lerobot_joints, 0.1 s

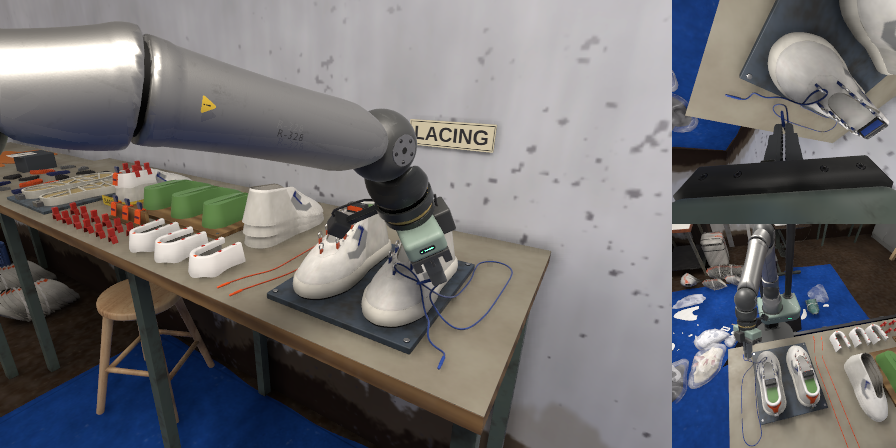R joints 16 7 -3 98 0 44 32, 566 -184 105, 48 -17 -86, 71 65 27, 3. Torso joints 284. Base. Camera 69 -349 374, 77 52 -36, 56 -83 0
{"j1.pos": 16.4, "j2.pos": 7.2, "j3.pos": -3.1, "j4.pos": 98.3, "j5.pos": 0.3, "j6.pos": 43.7, "j7.pos": 32.0, "grip.pos": 3, "t1.pos": 283.8, "forward.pos": 0.0, "left.pos": 0.0, "turn_left.pos": 0.0}

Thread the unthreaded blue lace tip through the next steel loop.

{"j1.pos": 9.2, "j2.pos": 8.4, "j3.pos": -5.5, "j4.pos": 95.4, "j5.pos": -10.1, "j6.pos": 47.8, "j7.pos": 63.9, "grip.pos": 0, "t1.pos": 283.8, "forward.pos": 0.1, "left.pos": 0.1, "turn_left.pos": 0.0}
